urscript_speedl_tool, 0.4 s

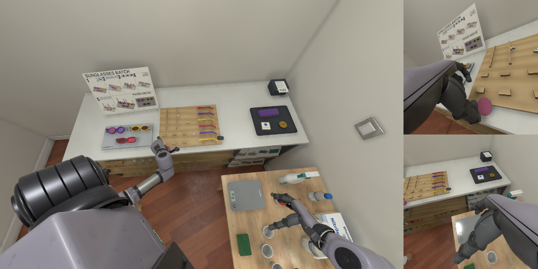R 268 583 -41, -57 82 -3, 44 34 83, 96, tips 15 -12 123, 26 105 124, 5 106 125, -16 106 122, -40 102 103. L -247 846 309, -3 97 26, 64 21 -74, 27, tips 15 -17 109, 24 -76 110, 5 -43 74, -11 -40 66, -27 -37 60. Base. Head 46 65. Camera 1727, 0 91 42, 100 0 0

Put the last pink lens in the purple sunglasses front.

speedl(in_tool([0.000, 0.000, 0.000, 0.00, 0.00, 0.00]), a=5) # right
rq_move(0) # right
set_thumb([0.000, 0.000, 0.000]) # right
set_index([0.000, 0.000, 0.000]) # right
set_middle([0.000, 0.000, 0.000]) # right
set_ring([0.000, 0.000, 0.000]) # right
set_little([0.000, 0.000, 0.000]) # right
speedl(in_tool([-0.010, 0.033, 0.066, 0.03, 0.02, -0.05]), a=5) # left
rq_move(182) # left
set_thumb([0.000, 0.000, 0.000]) # left
set_index([0.000, 0.000, 0.000]) # left
set_middle([0.000, 0.000, 0.000]) # left
set_ring([0.000, 0.000, 0.000]) # left
set_little([0.000, 0.000, 0.000]) # left
set_base([0.000, 0.000, 0.000])
set_head([0.00, 0.00])
